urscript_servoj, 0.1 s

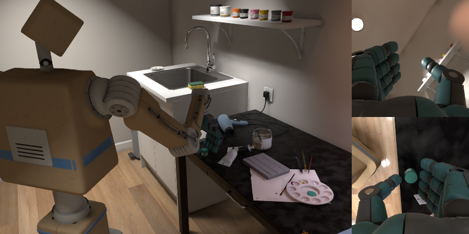R joints 37 22 75 20 -107 49, 604 -341 801, 4 -4 -100, 71 -70 6, 45, tips 0 -37 180, 43 34 183, 14 34 183, -14 34 183, -43 34 183. L joints 29 20 52 -14 91 88, 595 236 1091, 16 -55 82, 1 -83 -56, 55, tips 0 42 181, 43 -39 184, 14 -39 184, -14 -39 184, -43 -39 184. Torso joints 490. Camera -755 -709 1525, 87 33 -37, 33 -94 -5
servoj([0.6383, 0.3856, 1.3102, 0.3485, -1.8678, 0.8615]) # right
rq_move(182) # right
set_thumb([0.000, -0.037, 0.180]) # right
set_index([0.043, 0.034, 0.183]) # right
set_middle([0.014, 0.034, 0.183]) # right
set_ring([-0.014, 0.034, 0.183]) # right
set_little([-0.043, 0.034, 0.183]) # right
servoj([0.5089, 0.3542, 0.9159, -0.2394, 1.5807, 1.5320]) # left
rq_move(165) # left
set_thumb([0.000, 0.042, 0.181]) # left
set_index([0.043, -0.039, 0.184]) # left
set_middle([0.014, -0.039, 0.184]) # left
set_ring([-0.014, -0.039, 0.184]) # left
set_little([-0.043, -0.039, 0.184]) # left
set_torso([0.490])

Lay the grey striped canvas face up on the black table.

servoj([0.6574, 0.4072, 1.3214, 0.3644, -1.9073, 0.8717]) # right
rq_move(167) # right
set_thumb([0.000, -0.039, 0.180]) # right
set_index([0.043, 0.035, 0.183]) # right
set_middle([0.014, 0.035, 0.183]) # right
set_ring([-0.014, 0.035, 0.183]) # right
set_little([-0.043, 0.035, 0.183]) # right
set_thumb([0.000, 0.043, 0.181]) # left
